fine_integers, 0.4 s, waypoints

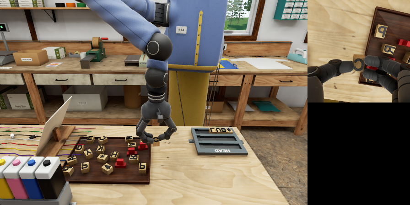R 768 -55 87, 0 0 -100, 36 -93 0, 18, tips 0 -21 159, 15 20 160, -15 20 161. Base. Camera 1360 92 554, -87 -23 -44, -25 97 0
76797,-5510,8725,30851,5758,-6,1829,0,-2106,15906,1517,1982,15952,-1517,1963,16058,0,0,0

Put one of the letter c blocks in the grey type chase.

68854,2185,9789,30970,4976,495,348,0,-1446,15578,1517,1547,15776,-1517,1434,15825,5,5,-5
